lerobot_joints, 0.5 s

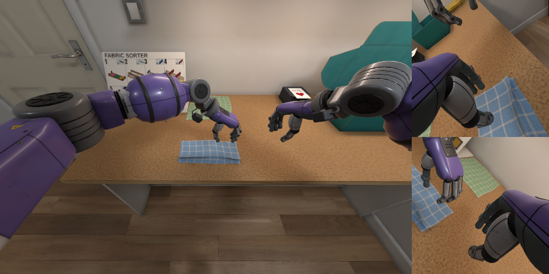R joints 100 72 -65 123 68 -65 33, 500 -232 158, 1 1 -100, 94 33 1, 32, tips 15 23 124, 21 71 125, 4 70 125, -13 71 122. L joints 113 17 -91 74 106 -53 -38, 551 -76 75, -1 -1 -100, -6 100 -1, 43, tips 15 -18 124, 21 -76 126, 4 -76 125, -12 -77 122. Torso joints 363. Base. Head 0 46. Camera 186 0 464, 70 0 -72, 0 -100 0
{"right_j1.pos": 100.2, "right_j2.pos": 71.6, "right_j3.pos": -64.8, "right_j4.pos": 122.8, "right_j5.pos": 67.7, "right_j6.pos": -65.4, "right_j7.pos": 33.2, "right_grip.pos": 33, "right_thumb_x.pos": 15.0, "right_thumb_y.pos": 23.4, "right_thumb_z.pos": 124.3, "right_index_x.pos": 21.3, "right_index_y.pos": 70.6, "right_index_z.pos": 125.1, "right_middle_x.pos": 4.2, "right_middle_y.pos": 69.9, "right_middle_z.pos": 125.0, "right_ring_x.pos": -12.5, "right_ring_y.pos": 71.0, "right_ring_z.pos": 121.9, "left_j1.pos": 112.9, "left_j2.pos": 16.9, "left_j3.pos": -91.1, "left_j4.pos": 73.7, "left_j5.pos": 105.7, "left_j6.pos": -53.1, "left_j7.pos": -38.0, "left_grip.pos": 45, "left_thumb_x.pos": 14.9, "left_thumb_y.pos": -17.9, "left_thumb_z.pos": 124.2, "left_index_x.pos": 21.3, "left_index_y.pos": -75.9, "left_index_z.pos": 125.5, "left_middle_x.pos": 3.5, "left_middle_y.pos": -76.0, "left_middle_z.pos": 125.4, "left_ring_x.pos": -12.4, "left_ring_y.pos": -76.9, "left_ring_z.pos": 122.1, "t1.pos": 363.2, "forward.pos": 0.0, "left.pos": 0.0, "turn_left.pos": 0.0, "pan.pos": 0.0, "tilt.pos": 45.9}

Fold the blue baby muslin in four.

{"right_j1.pos": 100.4, "right_j2.pos": 72.8, "right_j3.pos": -64.2, "right_j4.pos": 122.0, "right_j5.pos": 69.8, "right_j6.pos": -64.8, "right_j7.pos": 30.5, "right_grip.pos": 33, "right_thumb_x.pos": 15.1, "right_thumb_y.pos": 22.8, "right_thumb_z.pos": 124.3, "right_index_x.pos": 21.3, "right_index_y.pos": 70.6, "right_index_z.pos": 125.1, "right_middle_x.pos": 4.1, "right_middle_y.pos": 69.1, "right_middle_z.pos": 125.0, "right_ring_x.pos": -12.5, "right_ring_y.pos": 71.1, "right_ring_z.pos": 121.9, "left_j1.pos": 112.0, "left_j2.pos": 14.0, "left_j3.pos": -90.0, "left_j4.pos": 69.6, "left_j5.pos": 106.9, "left_j6.pos": -55.4, "left_j7.pos": -43.3, "left_grip.pos": 45, "left_thumb_x.pos": 15.0, "left_thumb_y.pos": -17.6, "left_thumb_z.pos": 124.2, "left_index_x.pos": 21.3, "left_index_y.pos": -75.9, "left_index_z.pos": 125.5, "left_middle_x.pos": 3.6, "left_middle_y.pos": -76.0, "left_middle_z.pos": 125.4, "left_ring_x.pos": -12.4, "left_ring_y.pos": -77.0, "left_ring_z.pos": 122.0, "t1.pos": 363.2, "forward.pos": 0.0, "left.pos": -0.1, "turn_left.pos": 0.0, "pan.pos": 0.0, "tilt.pos": 46.1}
